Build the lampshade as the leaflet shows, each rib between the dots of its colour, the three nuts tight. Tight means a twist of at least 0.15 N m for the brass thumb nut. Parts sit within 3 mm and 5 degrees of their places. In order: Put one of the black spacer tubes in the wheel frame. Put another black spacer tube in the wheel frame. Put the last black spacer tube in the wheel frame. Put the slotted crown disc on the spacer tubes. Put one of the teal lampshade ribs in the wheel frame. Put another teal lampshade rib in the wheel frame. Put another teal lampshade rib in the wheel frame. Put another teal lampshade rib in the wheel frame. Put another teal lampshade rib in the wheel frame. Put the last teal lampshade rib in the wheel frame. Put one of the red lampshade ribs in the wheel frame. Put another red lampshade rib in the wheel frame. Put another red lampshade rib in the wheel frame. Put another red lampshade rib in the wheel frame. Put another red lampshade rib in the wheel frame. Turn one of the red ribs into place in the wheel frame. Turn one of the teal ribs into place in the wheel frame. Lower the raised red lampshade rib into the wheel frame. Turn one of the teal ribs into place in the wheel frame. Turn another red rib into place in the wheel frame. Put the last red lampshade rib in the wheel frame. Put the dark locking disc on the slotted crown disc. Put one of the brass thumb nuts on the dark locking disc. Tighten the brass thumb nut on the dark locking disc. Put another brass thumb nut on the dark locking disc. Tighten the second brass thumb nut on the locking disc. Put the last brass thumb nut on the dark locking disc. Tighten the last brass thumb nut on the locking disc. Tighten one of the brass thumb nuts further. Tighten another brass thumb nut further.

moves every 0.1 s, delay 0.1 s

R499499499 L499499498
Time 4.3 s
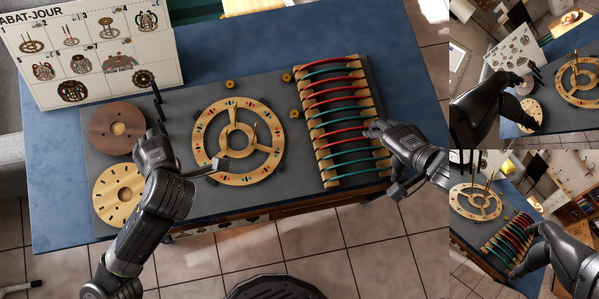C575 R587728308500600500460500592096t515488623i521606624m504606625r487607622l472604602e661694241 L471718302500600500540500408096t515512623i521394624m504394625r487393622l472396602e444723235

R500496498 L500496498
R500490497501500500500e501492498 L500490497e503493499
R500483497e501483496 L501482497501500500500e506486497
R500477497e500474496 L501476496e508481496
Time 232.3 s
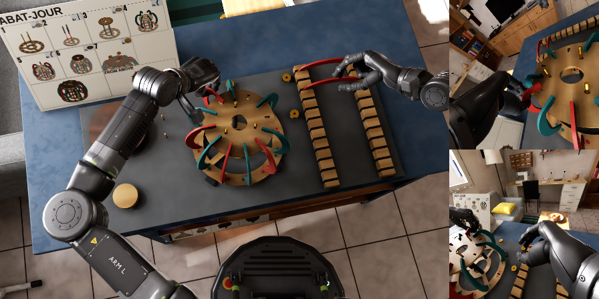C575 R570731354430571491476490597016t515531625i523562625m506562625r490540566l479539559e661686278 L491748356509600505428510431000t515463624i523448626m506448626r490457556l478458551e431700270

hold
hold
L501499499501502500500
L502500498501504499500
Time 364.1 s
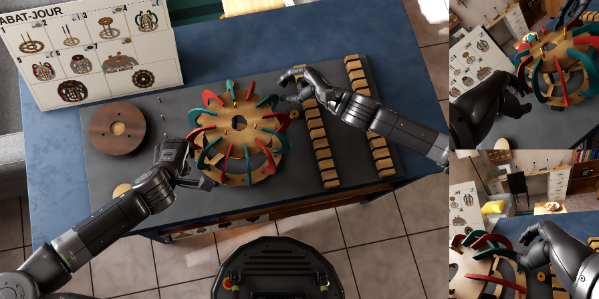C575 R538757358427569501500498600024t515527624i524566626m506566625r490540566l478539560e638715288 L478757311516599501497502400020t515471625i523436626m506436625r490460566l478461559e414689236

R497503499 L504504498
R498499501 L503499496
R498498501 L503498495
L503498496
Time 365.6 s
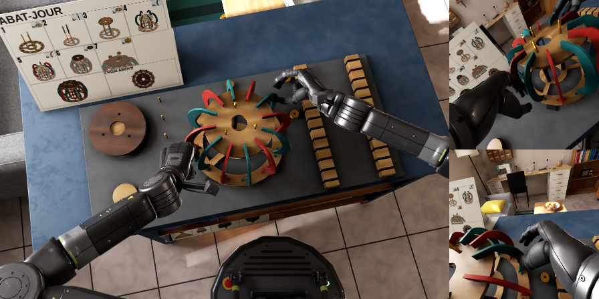C575 R536758359427569502500497600024t515527624i524566626m506566625r490540566l478539560e636714290 L480760310516599501497502400020t515471625i523436626m506436625r490460566l478461559e414689236

R520485506t500497500i500503500m500503500 L482492494
R529476507501498500500t500494500i500506500m500506500 L472488493500500499500
R534472504501495500500 L466487496500502499500
R539467498502492499500 L463488512500504499500
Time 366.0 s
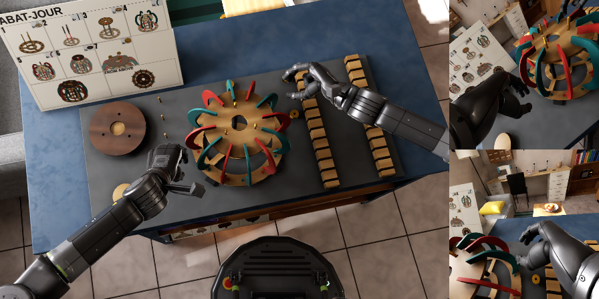C575 R546750361427569500497497600034t514522624i524571626m506571625r490540566l478539560e643705289 L470756308517599501496502400020t515471625i523436626m506436625r490460566l478461559e412691223

R541466490503490498500 L464492529499506498500
R541466487504489498500 L467494539499507498500
R540467487504489499500 L468495541499507498500
R532472487503491499500 L468494540500507498500
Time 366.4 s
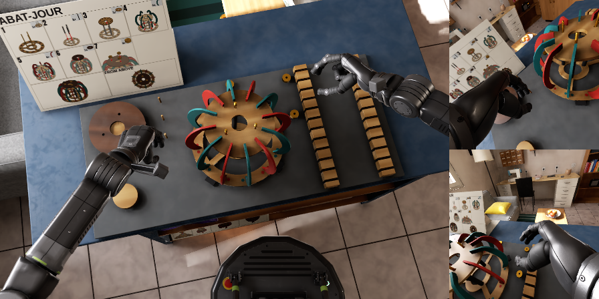C575 R563736357429571494482491598036t514521624i524572626m506572625r490540566l478539560e657694281 L455754323520598498487500401020t515471625i523436626m506436625r490460566l478461559e413690229

R524480489502493499500 L467494539500507498500
R512489493 L466494540500507498500e508492537
R505495498500498500500 L466495540499507498500e512493542
L467495540499507498500
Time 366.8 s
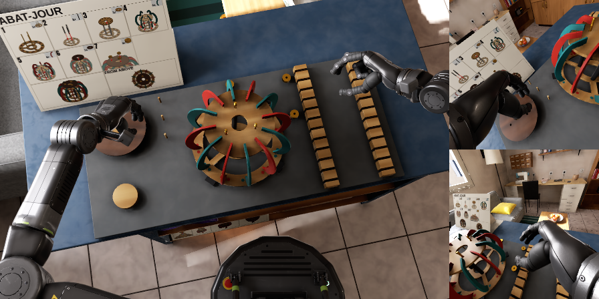C575 R569731354431571491476489597036t514521624i524572626m506572625r490540566l478539560e662694277 L441752340523597494477500403020t515471625i523436626m506436625r490460566l478461559e416687244

L469495539500507498500
R501499499 L475494532501506499500
R501499498 L481495522501504500500
L489496510
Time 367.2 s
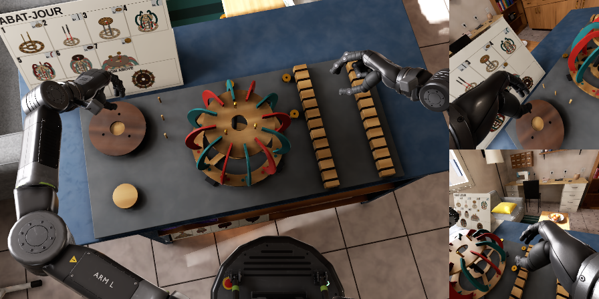C575 R569731354431571490476490597036t514521624i524572626m506572625r490540566l478539560e662695277 L430751353525597492468500405020t515471625i523436626m506436625r490460566l478461559e424689261

L497498502500500500500
hold
hold
hold
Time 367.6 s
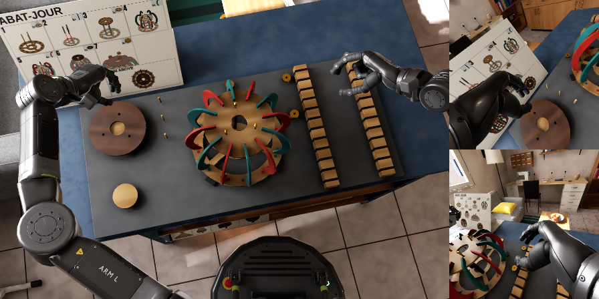C575 R569731354431571490476490597036t514521624i524572626m506572625r490540566l478539560e662695277 L429750354525596492468500405020t515471625i523436626m506436625r490460566l478461559e425690262

hold
hold
R502500500
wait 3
Lt500501500i500498500
Lt500510501i499488502m499508494
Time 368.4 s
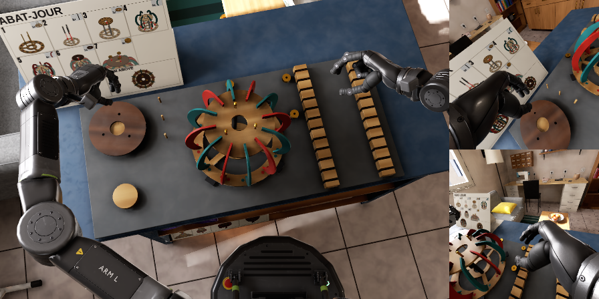C575 R569731354431571490476490597036t514521624i524572626m506572625r490540566l478539560e661695277 L429750354525597492468500405020t515471625i523435626m506436625r490460566l478461559e425690262

L501498499t500524502i498474502m499519477
Lt500533500i494469500m499519461
Lt500530497i495473496m502510460
Lt500519496i494484496m501503477
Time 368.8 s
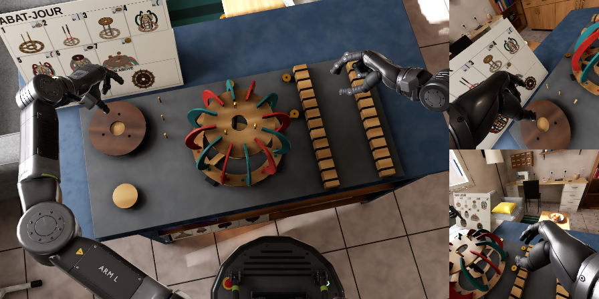C575 R569731354431571490476490597036t514521624i524572626m506572625r490540566l478539560e661695277 L429750354525597492469500405059t515503625i518402626m506457585r490460566l478461559e425690262

hold
Lm500500496
Lm500499497
hold
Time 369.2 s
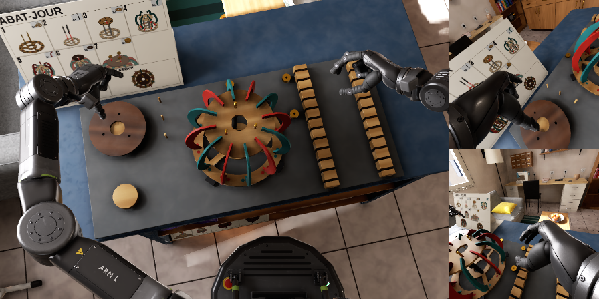C575 R569731354431571490476490597036t514521624i524572626m506572625r490540566l478539560e661695277 L429750354525597492468500405072t515512623i515394624m506457575r490460566l478461559e425690262

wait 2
L501503499t500491502i500509502
L501509499t500486502i500514502
L501511499t500485500i500516497
L501511499t500489494i500512492
